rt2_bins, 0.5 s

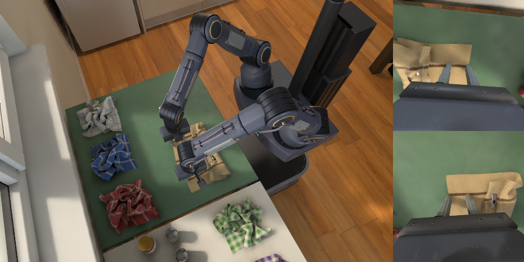R 523 -29 815, 0 0 -100, -100 4 0, 35. L 536 140 814, 0 0 -100, 100 -4 0, 34. Base. Camera 651 490 1867, -19 -44 -88, -90 44 -3

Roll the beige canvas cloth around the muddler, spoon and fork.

0 128 128 125 128 128 128 185 128 128 125 128 129 128 186 128 128 128
